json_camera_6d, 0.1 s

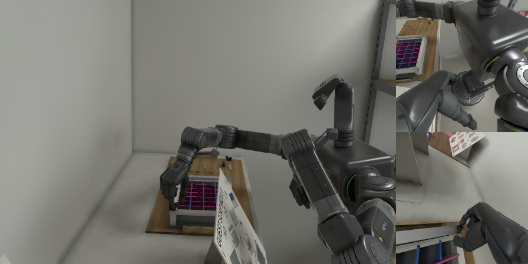R -70 232 1325, -3 97 25, -58 19 -79, 19, tips 15 21 124, 16 67 125, 6 44 75, -10 40 66, -21 39 60. L 346 196 1105, 52 85 3, 13 -4 -99, 96, tips 15 12 123, 21 -106 124, 4 -106 125, -13 -107 122, -28 -104 102. Base. Camera 659, 4 -97 -25
{"right": {"position": [-0.070, 0.232, 1.325], "rotation": [0.811, 0.175, -0.558, -0.584, 0.187, -0.790], "gripper": 0.019, "thumb": [0.015, 0.021, 0.124], "index": [0.016, 0.067, 0.125], "middle": [0.006, 0.044, 0.075], "ring": [-0.010, 0.040, 0.066], "little": [-0.021, 0.039, 0.060]}, "left": {"position": [0.346, 0.196, 1.105], "rotation": [0.844, -0.521, 0.130, 0.128, -0.040, -0.991], "gripper": 0.096, "thumb": [0.015, 0.012, 0.123], "index": [0.021, -0.106, 0.124], "middle": [0.004, -0.106, 0.125], "ring": [-0.013, -0.107, 0.122], "little": [-0.028, -0.104, 0.102]}, "base": [0.000, 0.000, 0.000]}

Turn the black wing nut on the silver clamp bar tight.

{"right": {"position": [-0.083, 0.228, 1.340], "rotation": [0.809, 0.179, -0.560, -0.587, 0.184, -0.788], "gripper": 0.024, "thumb": [0.015, 0.022, 0.124], "index": [0.015, 0.076, 0.126], "middle": [0.006, 0.044, 0.075], "ring": [-0.010, 0.040, 0.067], "little": [-0.021, 0.040, 0.060]}, "left": {"position": [0.346, 0.196, 1.105], "rotation": [0.843, -0.521, 0.131, 0.128, -0.041, -0.991], "gripper": 0.096, "thumb": [0.015, 0.012, 0.123], "index": [0.021, -0.106, 0.124], "middle": [0.004, -0.106, 0.125], "ring": [-0.013, -0.107, 0.122], "little": [-0.028, -0.104, 0.102]}, "base": [0.000, 0.000, 0.000]}
